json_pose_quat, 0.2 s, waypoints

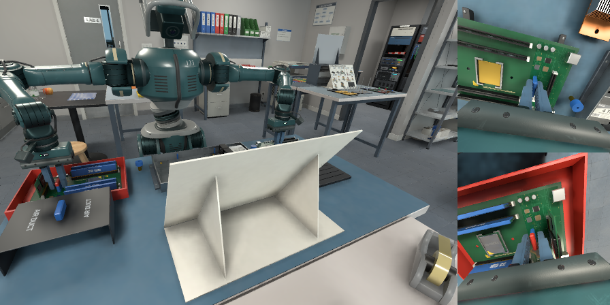R 379 -423 28, 0 0 -100, 0 -100 0, 17. L 384 370 37, 0 0 -100, 0 -100 0, 8. Base. Camera 1068 -214 419, -80 40 -44, 43 90 5
{"right": {"position": [0.379, -0.423, 0.028], "rotation": [0.002, -1.000, -0.001, 0.002], "gripper": 0.017}, "left": {"position": [0.384, 0.370, 0.037], "rotation": [0.001, -1.000, 0.002, 0.001], "gripper": 0.008}, "base": [0.000, 0.000, 0.000]}

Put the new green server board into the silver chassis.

{"right": {"position": [0.379, -0.423, 0.029]}, "left": {"position": [0.384, 0.370, 0.038], "rotation": [0.000, -1.000, 0.002, 0.001], "gripper": 0.000}}
